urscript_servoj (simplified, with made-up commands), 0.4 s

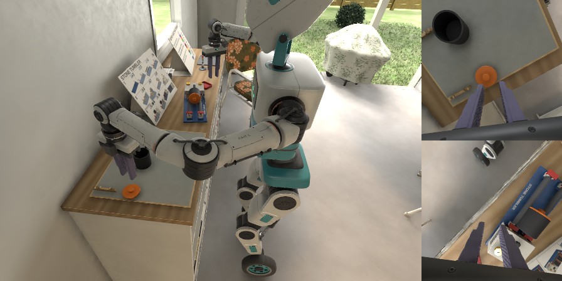R joints -26 93 44 115 -80 105 -97, 340 -430 177, 0 0 -100, 82 57 0, 32. L joints 92 40 -83 67 -92 99 -85, 570 310 128, -1 0 -100, -93 38 1, 32. Torso joints 372. Base. Camera 239 837 750, 6 -76 -64, -99 -10 2
right: servoj([-0.4544, 1.6194, 0.7648, 2.0130, -1.3939, 1.8280, -1.6878])
right: rq_move(192)
left: servoj([1.6007, 0.7049, -1.4484, 1.1749, -1.5985, 1.7210, -1.4893])
left: rq_move(191)
set_torso([0.372])
set_base([0.000, 0.000, 0.0000])

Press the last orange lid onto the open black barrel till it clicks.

right: servoj([-0.4538, 1.6179, 0.7650, 2.0130, -1.3939, 1.8286, -1.6885])
left: servoj([1.4925, 0.6676, -1.4729, 1.1308, -1.6478, 1.5877, -1.3869])
left: rq_move(185)
set_base([0.000, 0.000, 0.0004])
